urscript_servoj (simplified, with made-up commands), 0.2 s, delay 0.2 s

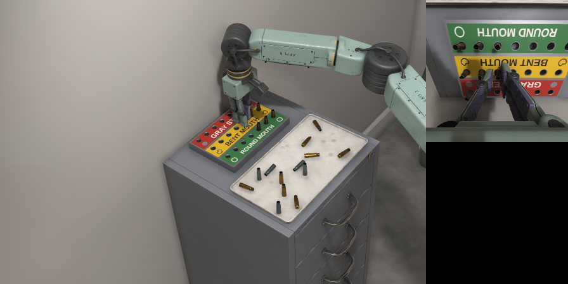R joints 36 96 -87 65 -86 96 -151, 866 -34 824, 0 0 -100, 0 100 0, 15. Torso joints 577. Base. Camera -59 950 1998, 54 -50 -68, -74 -66 -10
servoj([0.6217, 1.6697, -1.5105, 1.1309, -1.5051, 1.6679, -2.6274])
rq_move(222)
set_torso([0.577])
set_base([0.000, 0.000, 0.0000])

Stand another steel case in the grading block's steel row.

servoj([0.6324, 1.6835, -1.5007, 1.1522, -1.4942, 1.6807, -2.6149])
rq_move(216)
set_base([0.000, 0.000, 0.0001])
